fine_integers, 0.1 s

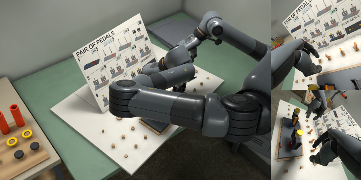R 483 -194 175, 0 1 -100, 59 81 1, 14, tips 17 25 124, 25 67 125, 6 44 75, -13 40 67. L 514 -2 167, -1 0 -100, -97 -25 1, 13, tips 17 -26 123, 25 -67 125, 6 -44 75, -13 -41 67. Base. Camera -33 740 1045, 46 -54 -71, -75 -66 0
48311,-19401,17455,-9773,-29836,-95,1378,1704,2524,12390,2535,6727,12508,560,4378,7486,-1310,4019,6688,51373,-246,16680,24856,-19174,-118,1337,1667,-2550,12336,2532,-6687,12492,560,-4387,7457,-1314,-4059,6661,0,0,0

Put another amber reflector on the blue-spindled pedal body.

48281,-19411,17450,-9793,-29831,-83,1376,1734,2566,12388,2578,6672,12517,560,4377,7545,-1311,4018,6698,55798,-142,15665,24850,-19185,-23,1337,1677,-2546,12332,2514,-6696,12491,560,-4404,7384,-1324,-4062,6611,-1,0,0
